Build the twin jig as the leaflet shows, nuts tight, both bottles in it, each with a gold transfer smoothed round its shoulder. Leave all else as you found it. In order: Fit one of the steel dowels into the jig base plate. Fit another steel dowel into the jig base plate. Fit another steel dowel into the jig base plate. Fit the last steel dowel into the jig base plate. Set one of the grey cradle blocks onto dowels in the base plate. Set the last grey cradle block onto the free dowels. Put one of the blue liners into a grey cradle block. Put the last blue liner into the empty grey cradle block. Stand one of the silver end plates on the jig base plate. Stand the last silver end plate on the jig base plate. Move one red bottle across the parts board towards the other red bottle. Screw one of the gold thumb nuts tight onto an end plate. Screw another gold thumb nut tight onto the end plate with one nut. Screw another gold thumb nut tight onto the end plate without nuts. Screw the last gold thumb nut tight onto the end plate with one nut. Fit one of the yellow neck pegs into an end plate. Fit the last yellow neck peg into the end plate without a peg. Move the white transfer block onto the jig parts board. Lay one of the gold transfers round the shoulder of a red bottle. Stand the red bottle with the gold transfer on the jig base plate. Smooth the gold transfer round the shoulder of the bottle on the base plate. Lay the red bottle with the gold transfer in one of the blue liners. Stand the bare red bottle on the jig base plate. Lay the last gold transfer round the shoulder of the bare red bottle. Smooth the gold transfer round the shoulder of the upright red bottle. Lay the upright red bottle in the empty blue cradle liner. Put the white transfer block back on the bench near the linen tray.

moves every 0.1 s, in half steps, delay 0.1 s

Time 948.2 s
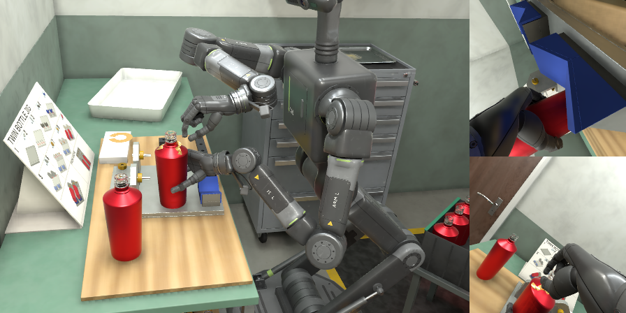C527 R478630522443581485422441478000t516538622i516555623m506543573r490540565l479539559e478593597 L465667529417533455546496411071t515497625i521408628m504414627r487411621l472398603e569688492

R499524502e497522497
R499508502
L501500503500500500500
hold
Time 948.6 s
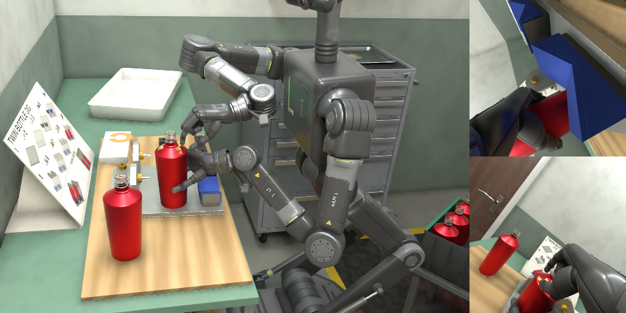C527 R478633522443581485422441478007t515531624i515562626m506544574r490540566l478539560e478596597 L465667529418534453548496412071t515497625i521408628m504414627r487411621l471398603e568688494

hold
R497502501
R494506500
R491510501
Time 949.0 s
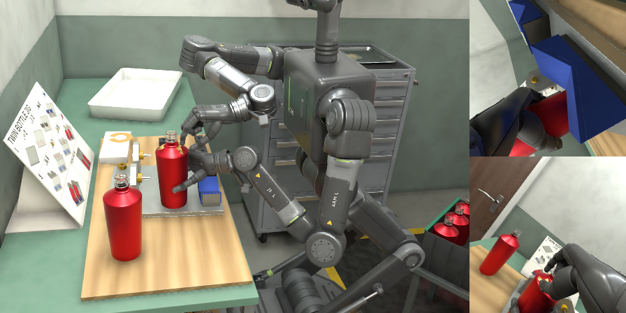C527 R478634522443581485422441478008t515530624i515562626m506544574r490540566l478539560e478596597 L465667529418533453548496412071t515497625i521408628m504414627r487411621l471398603e569688494

R491510501
R492508499
R494508500e494520506
R493510502e494528506
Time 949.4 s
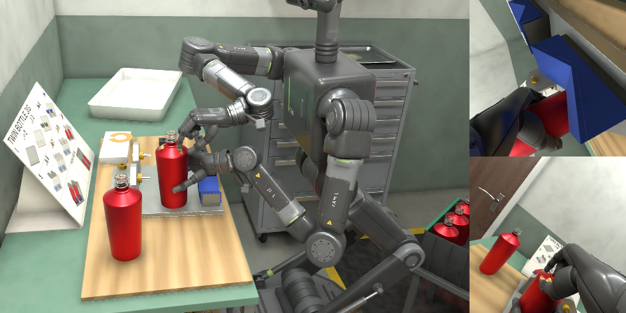C527 R476636521443581485422441478008t515530624i515562626m506544574r490540566l478539560e477599597 L465667529418533453548496412071t515497625i521408628m504414627r487411621l471398603e569688494

R491510501e497526503
R492508499e497524503
R494508500e496524505
R497506501 L499498502
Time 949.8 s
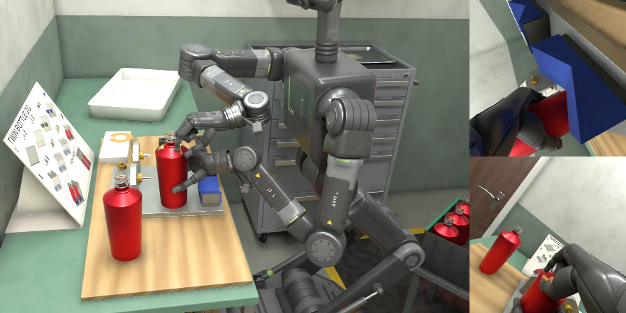C527 R474639521443581485422441478008t515530624i515562626m506544574r490540566l478539560e476604598 L465667529418533453548496412071t514497625i521408628m504414627r487411621l471397603e569688494

hold
Lt501450491m501520495
hold
Rt500503500i500497500
Rt500505500i501495500
R499498502i501494500
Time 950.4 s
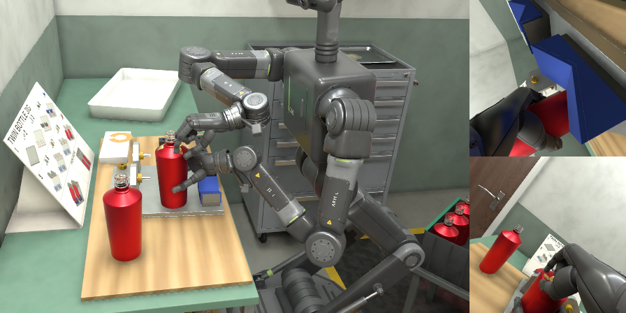C527 R474639521443581485422441478004t515533624i516560626m506544574r490540566l478539560e476605598 L465667529418534453548496412071t515497625i521408628m504414626r487411621l471397603e569688494

Rt500504500
Rt500501500
Rt500502499i500497499m500500499r500500499l500500498
Rt500503499i500497499m500500498r500500498
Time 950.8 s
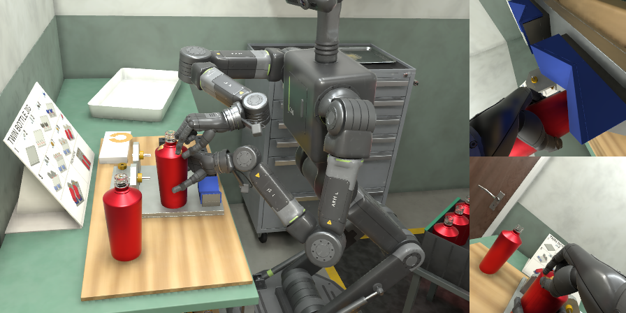C527 R474639521443581485422441478000t515536624i516555625m506543574r490540566l478539560e476605598 L465667529418534453548496412071t515497625i521408628m504414626r487411621l471397603e569688494

Rm500500497r500500497l501500498
Rl501501498
hold
Rm500500499
Lt502450491m501521495l499501501
hold
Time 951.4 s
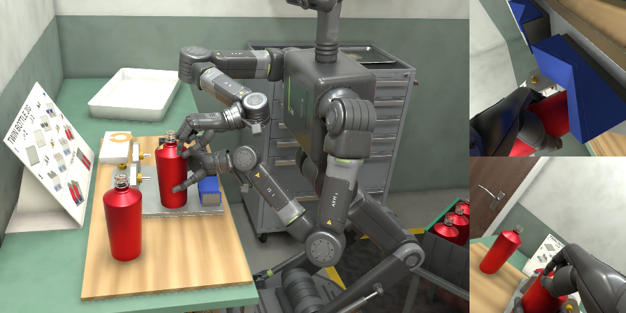C527 R474639521443581485422441478000t516538624i516553625m506544570r490540563l479540557e476605598 L465667529418534453548496412071t515497625i521408628m504414626r487411621l471396603e568688494

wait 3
Lm501520495l500504502
hold
hold
Li499524500m501521495l500501500
hold
hold
Li499522501l500510505
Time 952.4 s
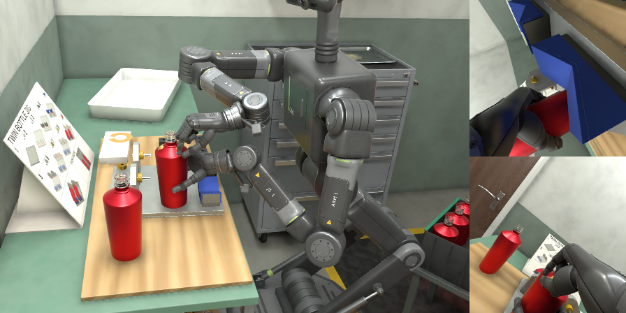C527 R474639521443581485422441478000t516538624i516553625m506544570r490540563l479540557e476605598 L465667529418534453548496412069t515496625i520410628m504413626r487411621l472399603e568688494

Rt500502500i500498500m500500499r500501499
Rl500500499
Rm500500499r500501498 Lt500450491i500524501l500499499
Rt498504499i500497499m500500499l500500499
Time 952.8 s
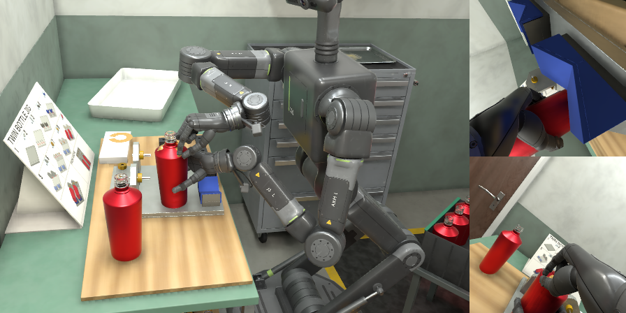C527 R474639521443581485422441478000t517538624i517552625m506544570r490541562l479540556e476605598 L465666529418533453548495412070t517496625i520408628m504414626r487411621l470402606e568688494

Lt499450491l501498499
Rm500500499 Li500526501l501507504
hold
R501496503500498500500 Lt500450491l500499499
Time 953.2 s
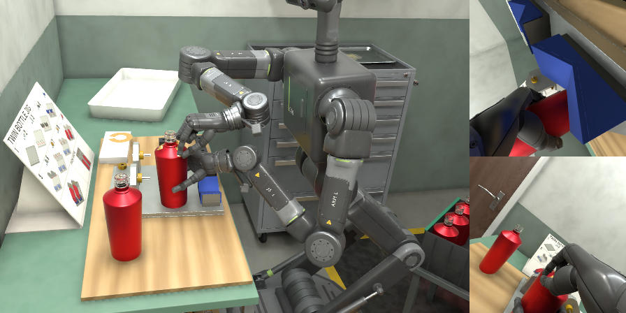C527 R474639521443581485422441478000t516539624i517551625m506544569r490541561l479540555e476605598 L465666529418533453548495412070t516496625i520408628m504414626r487411621l472400605e568688494

R503494503501496496500 Ll500499499
R505490504503492492500 Ll500498499
R506488506502490488500 Ll500508504
R510486508504486484500
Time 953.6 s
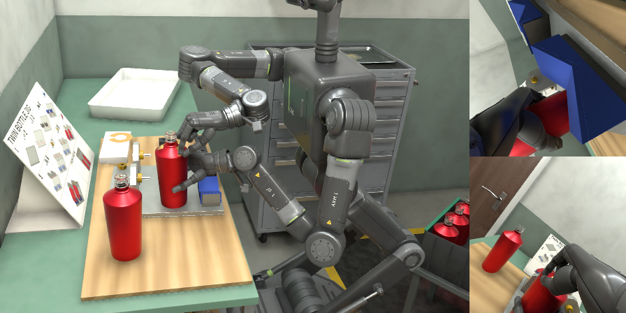C527 R475638521447583484421445474000t515539624i517551625m506544568r490541561l479540555e475604601 L465667529418533453548496412070t515496625i520408628m504414626r487411621l472398604e569688494

R513486511506482483500 Ll499498499
R512488513508480484500 Ll500498499
R510492514507480486500
R510492514505480485500 Lt499450491l500499500
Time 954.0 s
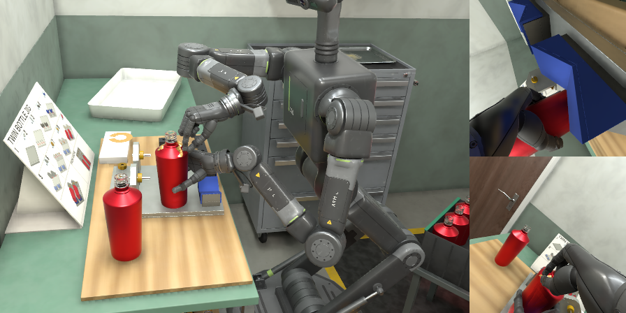C527 R478636523460590482419456461000t515539624i517551625m506544568r490541561l479540555e473603609 L465667529418533453548496412070t516496625i520408628m504414626r487411621l472398603e569688494

R511494517507480488500
R510496519507482488500
R508496518506484489500 Li500524500m501520495l500503502
R506498519506484489500e497496537
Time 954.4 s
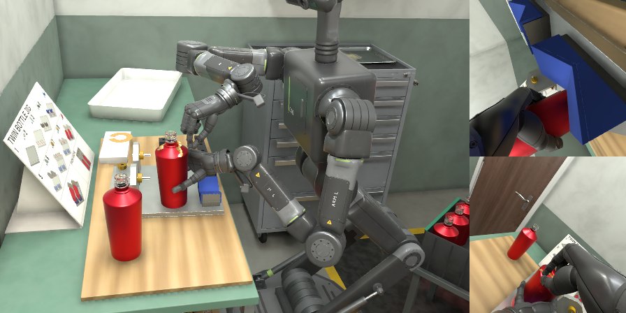C527 R480635527471594481421465449000t515539624i517551625m506544568r490541561l479540555e472603617 L465667529418533453548496412070t516496625i520408628m504414626r487411621l472396602e569688494

R504498518507484492500e497492537
R504498518507486492500
R503496516505488493500 Li500520501m501521495
R502496511502492494500
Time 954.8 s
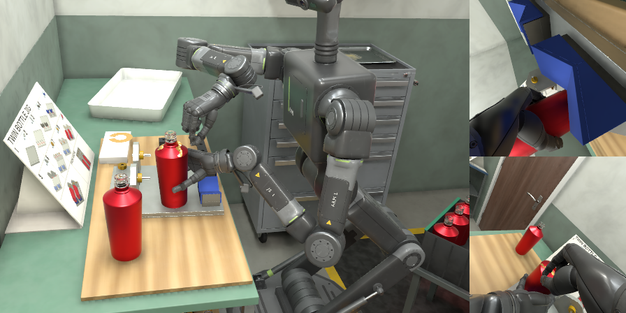C527 R481635530478596483426473439000t515539624i517551625m506544568r490541561l479540555e472603624 L465666529418533453548496412069t516496625i520410628m504414626r487411621l471397603e568688494

hold
R499500502 Li500523501
hold
hold
hold
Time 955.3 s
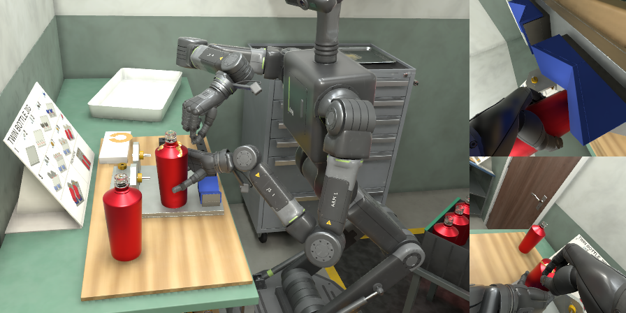C527 R482635531480597483427474437000t515539624i517551625m506544568r490541561l479540555e472603625 L465667529418533453548496412070t516496625i521408628m504414626r487411621l471397603e568688494

hold
hold
R501500498
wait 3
Lt498450491
hold
R501498498499506504500t500499500i500503500m500500501r500499501l500500501 L500500500500496500500
R503498492497514508500t500493501i499509501m500500504r500499503l500500502 L500500500500490500500
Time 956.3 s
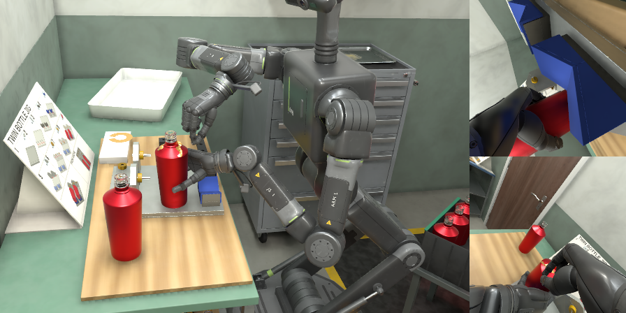C527 R482635531480597483427474437000t515539624i517552625m506544568r490541561l479540555e472603624 L465667529418533453548496413070t516496625i521408628m504414626r487411621l471397603e568688494

R504500489496522511500t500490501i499513501m500500502r500499505 L501498503501486498500
R503500486493528514500t500491500m500500502l500500502 L503498503501484498500e491504531
R504500484490530516500i499506500m500500502 L503496503501480498500e486500521
R504498482492530516500l500500501e513478435 L504496501500480500500e481498512
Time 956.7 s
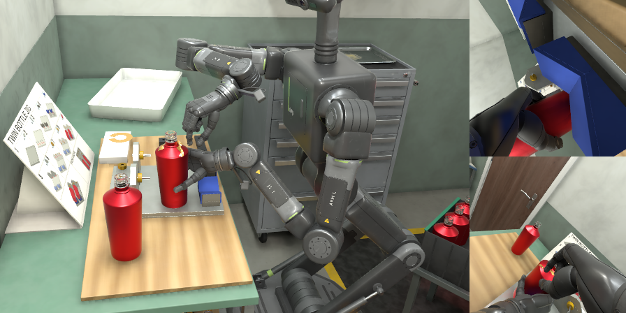C527 R482635528469594483420465452009t515530624i516564626m506544571r490540566l478540558e473602613 L466667529424534445557496418070t516496625i521408628m504414626r487411621l472396603e567689500

R502500482492530516500m500500502e516478431 L503496503500480500500e475498510
R499504480492530516500e518492432 L503494503500480500500e473498509
R494510483492528516500l501499501 L501494503501480498500e476498515
R488516485495524515500 L501494503500482500500e479498516
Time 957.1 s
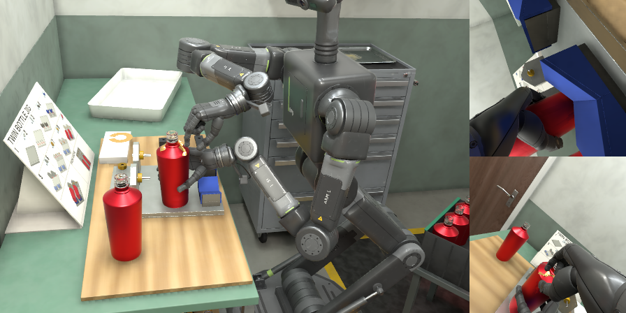C527 R481636524455588486416453472011t515528624i515565625m506544574r490540566l478540559e476600599 L466666529433533434569495428070t516496625i521408628m504414626r487411621l472396603e563689503

R490516488498518512500e514502461 L503494503500488500500e481498510
R491512490499514508500e513494471 L503494503500492500500e484498503
R495504496 Le489498500
R500500500499502502500 L501494503500498500500
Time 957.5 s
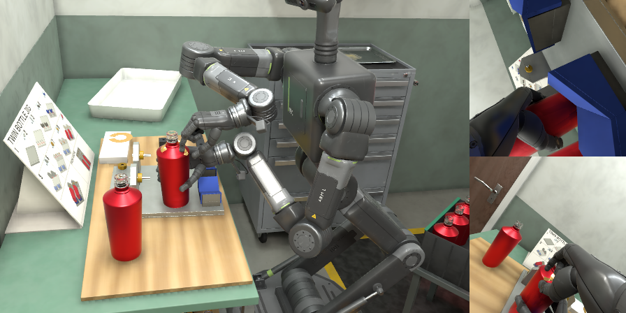C527 R478639522447584491417446484011t515528624i515565625m506544574r490540566l479539559e479599593 L467666529439534428575495434070t516496625i521408628m505414626r487411621l472397603e560689503

hold
R503498503
hold
Lt496450491i500525501l501503502
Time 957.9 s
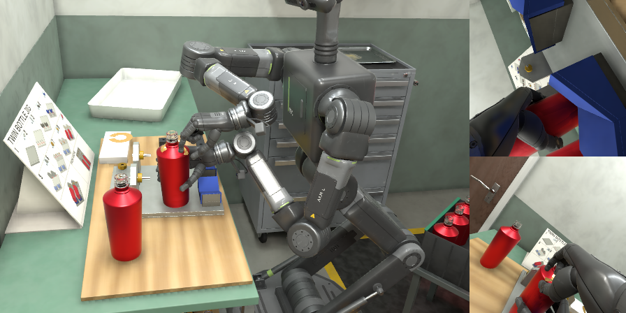C527 R478639522447584491418446484011t515528624i515565625m506544574r490540566l479539559e479600593 L467666529439534428575495434070t516496625i521408628m505414626r487411621l472397603e560689504

hold
R503498503
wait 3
R499500502
R496502501
R493502502
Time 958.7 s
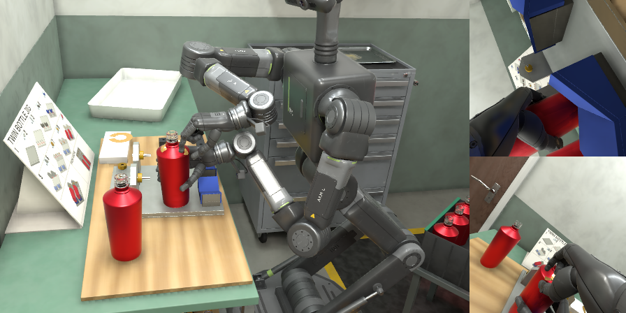C527 R478639522447584490418446484011t515528624i515565625m506544574r490540566l479539559e478600593 L467666529439534428575495434071t516497625i522408628m505414626r487411621l473397603e560689504

R493502502
R493502502
R493502502 Lt497450491l500503502
R492500504
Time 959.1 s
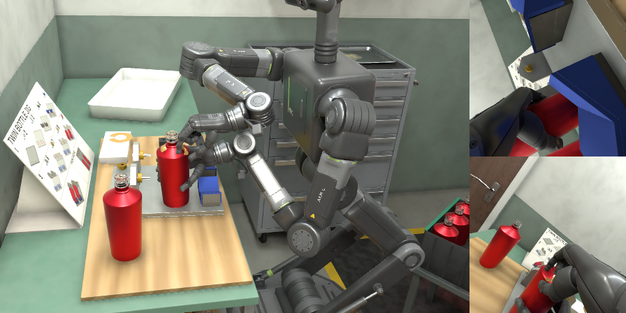C527 R476640522447584490418446484011t515528624i515565625m506544574r490540566l479539559e478600594 L467666529439534428575495434071t516497625i522408628m505414626r487411621l473397603e560689504

R494496506
R496492505e495514509
R501490503e496516505 Ll499501501
R501488503e499508502
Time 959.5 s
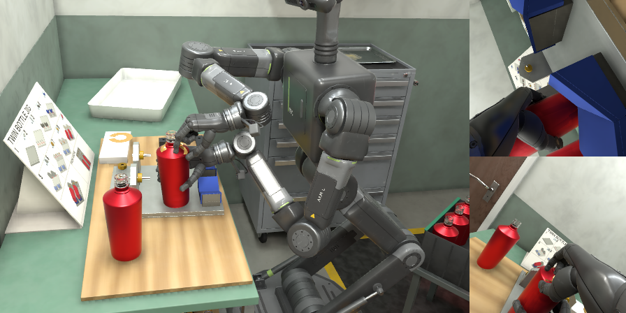C527 R474640522447584491417446484012t515528624i515565625m506544574r490540566l479539559e477602596 L467666529439534428575495434071t516497625i522408628m505414626r487411621l473398604e560689504

R501488504
R500488506
R500490506
R499490508t499501500
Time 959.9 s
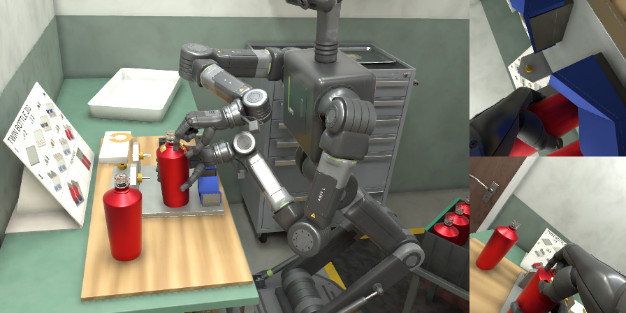C527 R474638523447584490417446484012t516527624i515565625m506544574r490540566l479539559e477602596 L467666529439534428575495434071t516497625i522408628m505414626r487411621l472397603e560689504

R497490508 Ll500503502
Rt498502500
R501496504
Rt498504500
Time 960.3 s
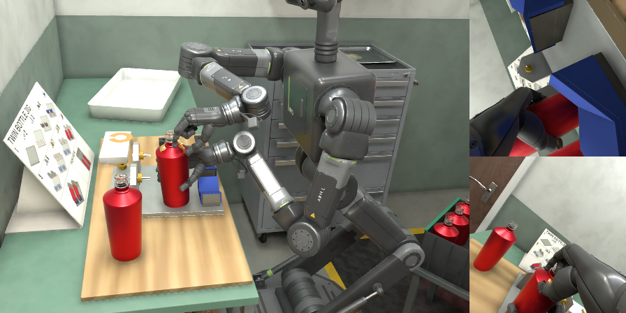C527 R474637524447584490417446484014t516526625i515565625m506544574r490540566l479539559e477601597 L466666529440534428575495434071t515497625i522408628m505414626r487411621l473397603e560689504

R501498503
Rt497504499
Rt497504499 Lt499450491i498525500l499502501
Rt497504498
Rt498504499i500497500
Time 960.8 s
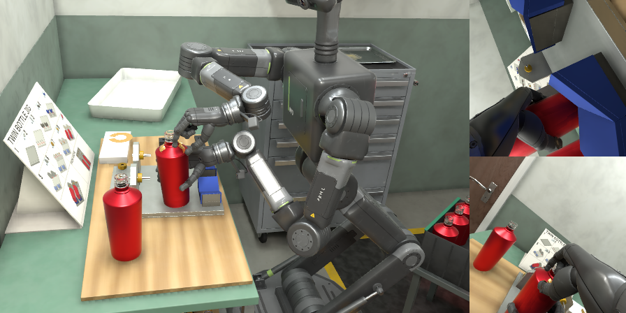C527 R474637524447584490417446484012t515527625i515565625m506544574r490540566l479539559e477601597 L466666529440534428575494434070t514496625i522410628m505414626r487410621l472398603e560689504

Rt499502499i500495500
R502498505t499501500i500495500 Lt501450491i499522501l499501501
Ri501494500
R502498505t499501500i501494500
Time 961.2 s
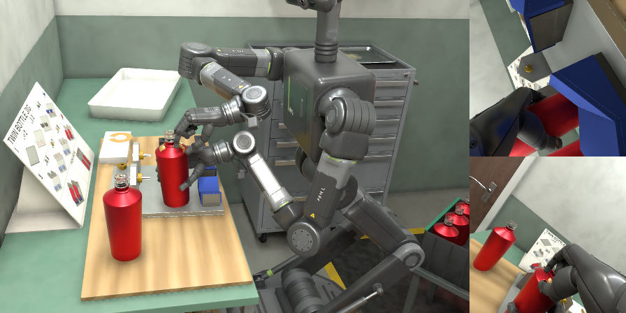C527 R474637524447584490417446484010t516527625i516560626m506544574r490540566l479539559e477601598 L466666529440534428575495434070t515496625i522408628m505414626r487410621l472396603e560689504

R502498505i501494500
R502500505i501494500
R502500505i501494499 Lt501450491i499525500l500503502
R502498505i501494498
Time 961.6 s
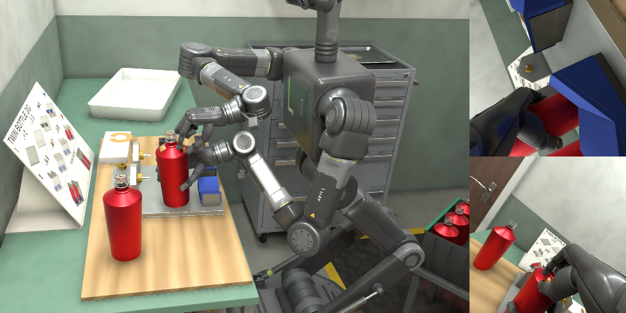C527 R474637524447584490417446484007t516526625i517552626m506544574r490540566l479539559e477601598 L466666529440534428575495434070t516496625i522408628m505414626r487410621l472396603e560689504

Rt499504499i500498499
Rt499508498i500497499m500500499r500500498l500500499 Li499522501
Ri500498500m500500497r500500497l500500498
Rr500500497l500500497
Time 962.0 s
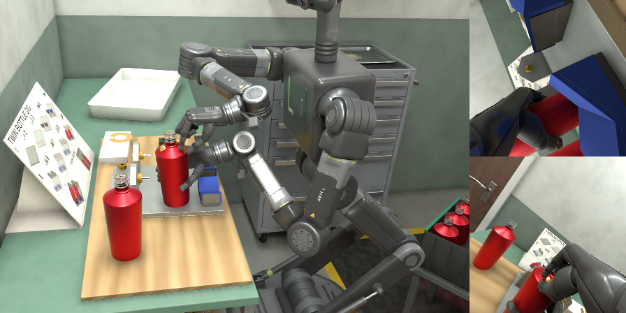C527 R474637525447584490417446484003t517528624i517548624m506544573r490540565l479539558e477601598 L466666529440534428575495434070t516496625i522408628m505413626r487410621l472397603e560689504

R501498503m500500497r500500497 Li498525500
Rt498507499i500498499m500500497r500501498l500501498
Rt498508499i500497499r500501498
Li499522501m499522495
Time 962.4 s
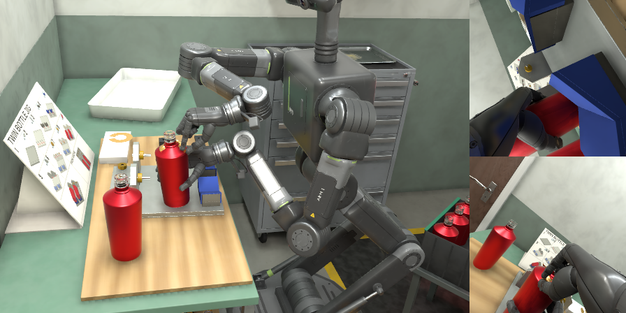C527 R474637525447584490417446484000t517530625i518545624m506544569r490541562l479540556e477601598 L466666529440534428575494434069t515496625i521410628m505413626r487410621l472397603e559689504

hold
Rt498508498i500498499
Li499526500
hold
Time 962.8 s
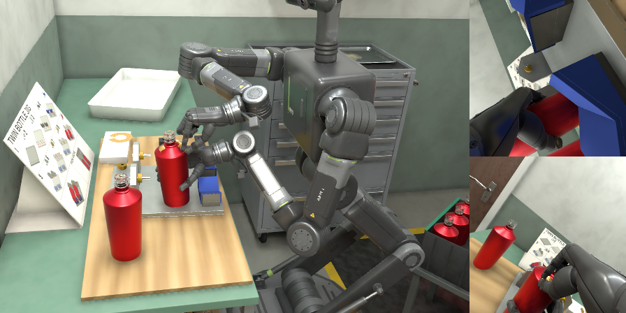C527 R474637525447584490417446484000t517531625i518545623m506544569r490541561l479540555e477601598 L466666529440534428575494434070t515496625i521408628m505413626r487410621l472397603e559689504

hold
Lt502450491i499523500
hold
R501496503
R502492505
R504490508
R504490508t499506499e501484503
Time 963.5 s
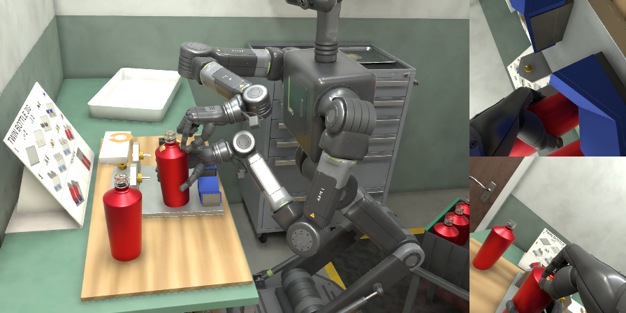C527 R474636525447584491417446484000t515533624i517546624m506544569r490541561l479540555e476601598 L467666529440534428575495435069t517496625i521410628m504413626r487410621l472398603e560689504

R504490508e501482504
R504490508e501488503
R504492506e502490501
hold
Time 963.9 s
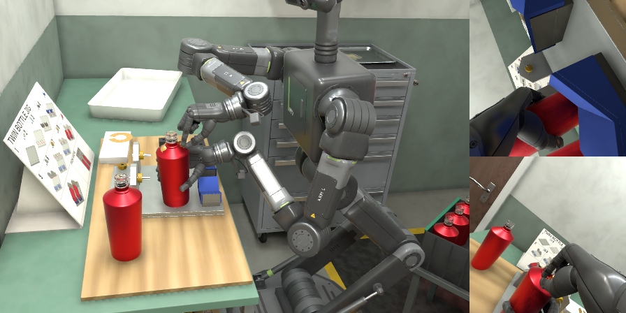C527 R475635527447584491418446484000t515534624i517547624m506544569r490541561l479540555e477598599 L467666529439534428575495434069t517496625i521410628m504413626r487410621l472398604e560689504

Lt499451491i500522501l501502501
hold
hold
Li499525501
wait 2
